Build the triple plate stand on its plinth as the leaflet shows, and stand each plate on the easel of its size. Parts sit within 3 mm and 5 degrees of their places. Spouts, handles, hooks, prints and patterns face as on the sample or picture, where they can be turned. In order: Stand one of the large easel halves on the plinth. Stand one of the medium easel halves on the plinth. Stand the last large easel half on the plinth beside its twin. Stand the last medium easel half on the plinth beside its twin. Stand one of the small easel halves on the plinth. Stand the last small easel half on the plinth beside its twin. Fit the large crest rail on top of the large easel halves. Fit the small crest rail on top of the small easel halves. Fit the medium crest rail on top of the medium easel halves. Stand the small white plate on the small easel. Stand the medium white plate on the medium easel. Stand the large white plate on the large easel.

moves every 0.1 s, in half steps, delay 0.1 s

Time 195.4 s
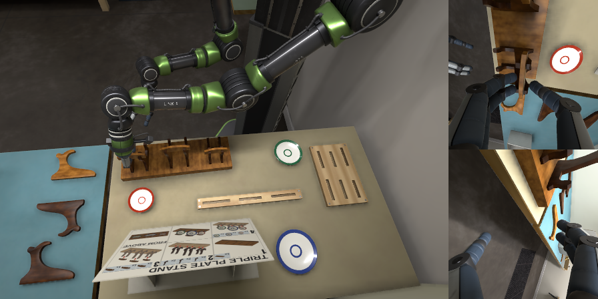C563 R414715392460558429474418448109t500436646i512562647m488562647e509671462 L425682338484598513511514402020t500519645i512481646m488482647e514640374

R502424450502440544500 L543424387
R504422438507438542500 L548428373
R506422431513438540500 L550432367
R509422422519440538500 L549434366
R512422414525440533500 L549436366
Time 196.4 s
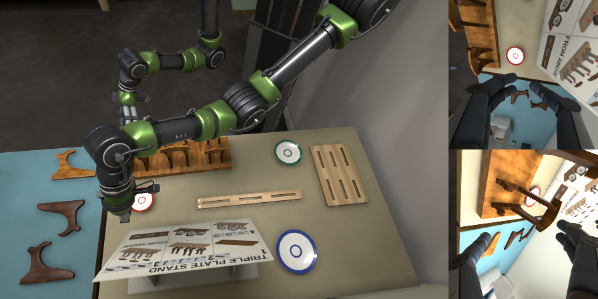C563 R417686363497563423559439448109t500436646i512562647m488562647e488674451 L442656290484598513510515402020t500519645i512481646m488482647e516626348

R527436385553452521500 L546448384
R528442382553454521500 L536458409
R528450382553454521500 L527468436
R530466382553454521500 L516480464
R528484382553454521500 L511488483
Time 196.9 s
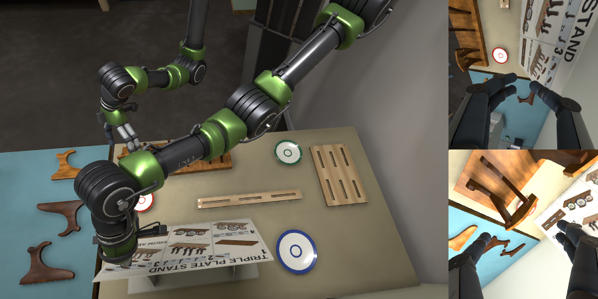C563 R422675340508587452583468455109t500436646i512562647m488562647e471667421 L450647268484598513510515402020t500519645i512481646m488482647e519612335

R529514384553454521500
R528546389553456521500
R525588403546462519500
R522620423536470516500
R515638449523480510500
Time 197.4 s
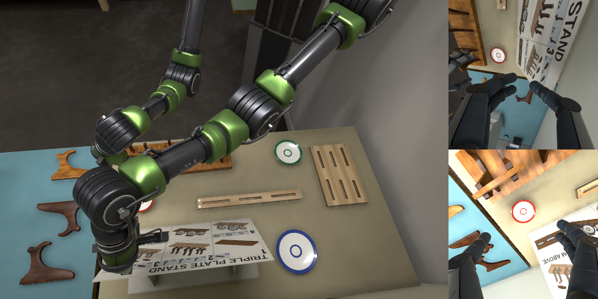C563 R427679318504599489597493476109t500436646i512562647m488562647e469653396 L451645265484598513511515402020t500519645i512481646m488482647e519610334

R508638471513486506500
R504616488
R501588497
R501550502498500501500
R501524504
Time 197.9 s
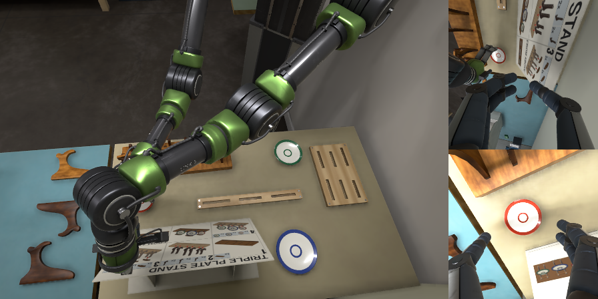C563 R429702311500600501599500486109t500436646i512562647m488562647e471650391 L451645265484598513511515402020t500519645i512481646m488482647e519610334

hold
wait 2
R501498502
hold
hold
L502498506
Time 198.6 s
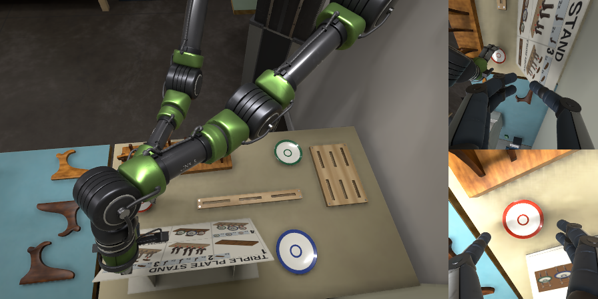C563 R429707311500600500599500486109t500436646i512562647m488562647e471650391 L451645265484598513511515402020t500519645i512481646m488482647e519610334

hold
hold
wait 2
R501516504
R502534506
R502556506
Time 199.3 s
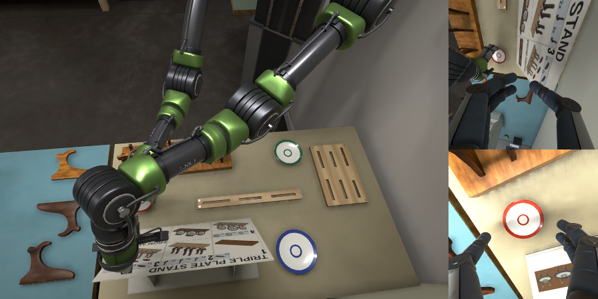C563 R429707311500600500599500486109t500436646i512562647m488562647e471650391 L451645266484598513511515402020t500519645i512481646m488482647e519611334

R500566506
R502564506
R501554504
R501534504
hold
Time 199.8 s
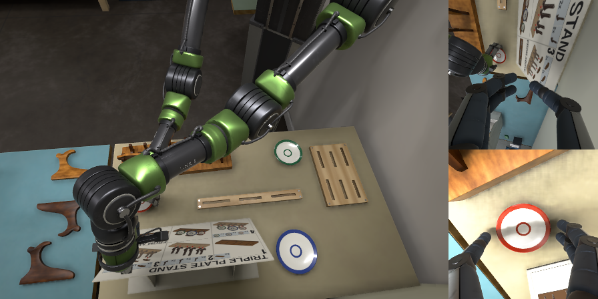C563 R429718311500600501599500486109t500436646i512562647m488562647e471649391 L451645266484598513511515402020t500519645i512481646m488482647e519611334

hold
hold
hold
Rt500505500i500496500m500495500
hold
Ri500496500
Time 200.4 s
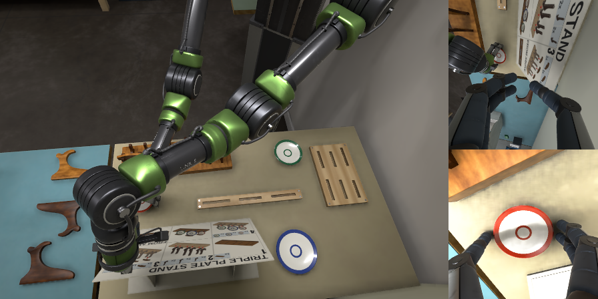C563 R429722311500600500599500486105t500439646i512561647m488561647e471649391 L451645266484598513511515402020t500519645i512481646m488482647e519611334

Rt500504500i500495500m500495500
Rt500505500i500495500m500495500
Ri500495500m500495500
Rt500505500i500495500m500495500
Rt500505500i500495500m500495500
Rt500499500i500495500m500499500
Rt500503500i500497500m500497500
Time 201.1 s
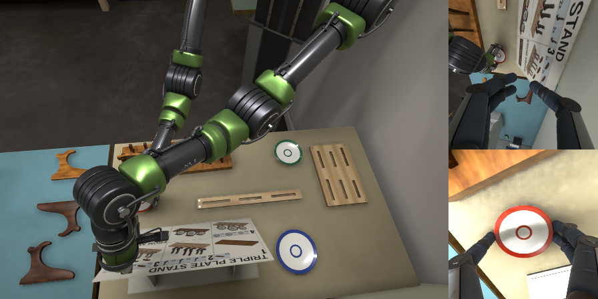C563 R429722311500600500599500486090t500446645i512553646m488554646e471649391 L451645266484598513511515402020t500519645i512481646m488482647e519611334

Rt500509501i500494501m500493501
Rt500515500i500491501m500489501
R501488502t500515500i500489501m500488501
R501470502i500488500m500487500
R503440501t500514500
R506406504498500501500
R513376506494500500500
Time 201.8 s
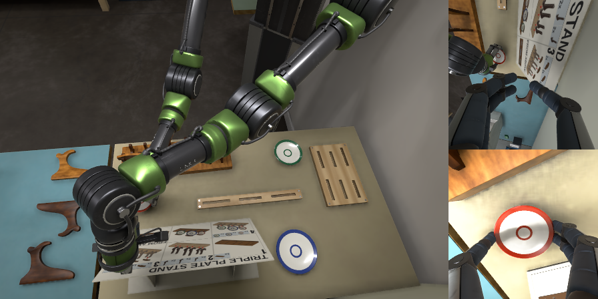C563 R429719311500600500599500486087t500448646i512552647m488553646e471650391 L451645266484598513511515402020t500519645i512481646m488482647e519611334

R523356509489500500500
R538348511481502501500
R558350517470502501500
R581368523458504501500
R606394530445504502500
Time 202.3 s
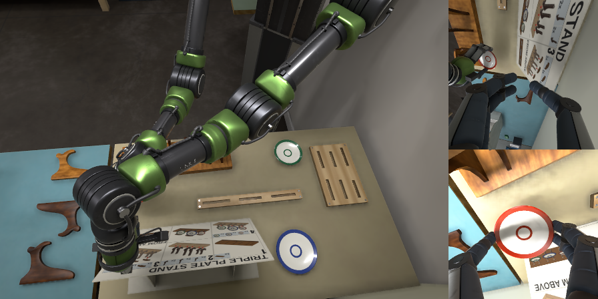C563 R433691312499600491599500485087t500448646i512552646m488552646e474655397 L451645266484598513511515402020t500519645i512481646m488482647e519611334

R625422540436504501500
R633444552429504499500
R636454566428502495500
R633458580427500494500
R628458595431496492500
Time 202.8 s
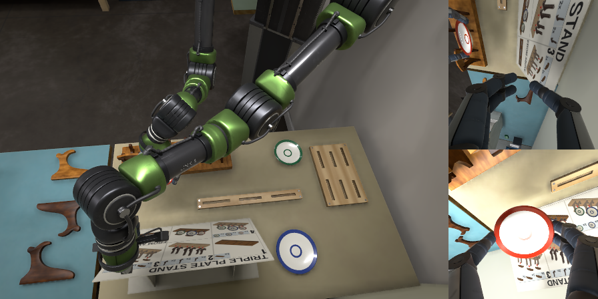C563 R457675319498587450598493484087t500448646i512552646m488552646e485668419 L451645266484598513511515402020t500519645i512481646m488482647e519610334

R620458606434494491500
R612462616438492489500
R609470623440490489500
R602498622444488489500
R594536616449488489500
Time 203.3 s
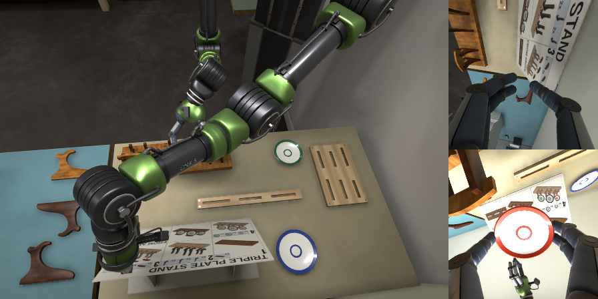C563 R481666339504556417598482493087t500448646i512552646m488552646e488674459 L451645266484598513511515402020t500519645i512481646m488482647e519610334

R576582597458490490500
R556618575467492493500 L501500502
R538636550479494495500
R522636530
R513616518495496498500
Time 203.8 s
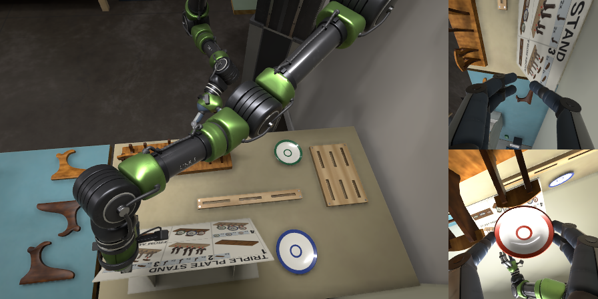C563 R495681357512530405597476504087t500448646i512552646m488552646e473664490 L450645266484598513511515402020t500519645i512481646m488482647e519610334

R506590515
R502558512
R501530508500500500500
hold
hold
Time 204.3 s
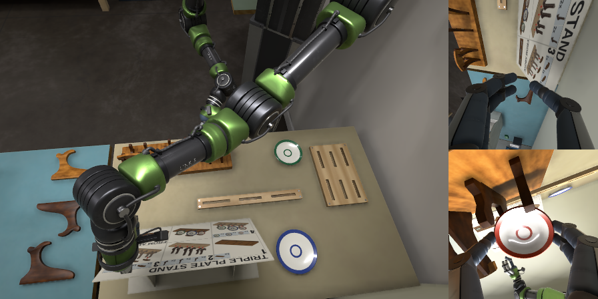C563 R496699360514528405597476507087t500448646i512552646m488552646e470663491 L450645266484598513511515402020t500519645i512481646m488482647e519610334

hold
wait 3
R504498500
hold
hold
hold
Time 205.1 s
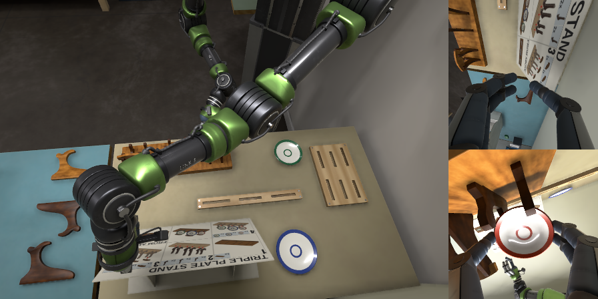C563 R496699360513528405597476506087t500448646i512552646m488552646e470664491 L450645266484598513511515402020t500519645i512481646m488482647e519610334

R502508499
R501514497502500499500
R501518497
R501516497
R502512499
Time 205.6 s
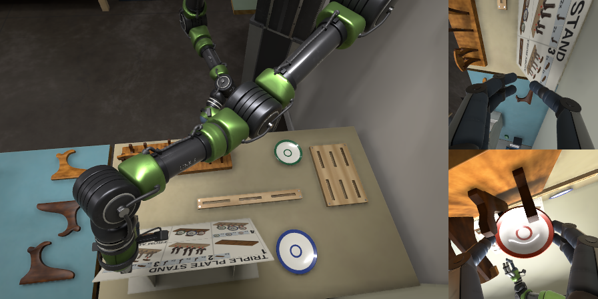C563 R496701359513529405597475506087t500448646i512552646m488552646e471664491 L450645266484598513511515402020t500519645i512481646m488482647e519610334

R502506499501498502500
hold
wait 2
Rt500511500i500492500m500491500
Rt500504500i500497500m500497500
Rt500499500i500501500m500501500
